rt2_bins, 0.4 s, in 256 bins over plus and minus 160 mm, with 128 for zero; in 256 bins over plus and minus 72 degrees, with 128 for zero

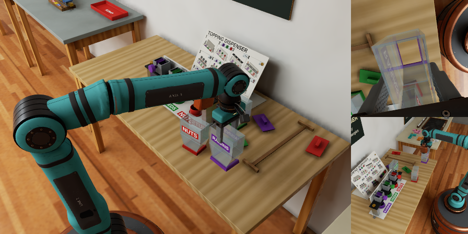R 525 -107 248, 0 -1 -100, -100 -7 0, 58. Base. Camera -52 -683 1000, 41 65 -64, 83 -56 -4

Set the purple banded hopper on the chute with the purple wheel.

0 143 196 159 128 128 128 145 128 128 128
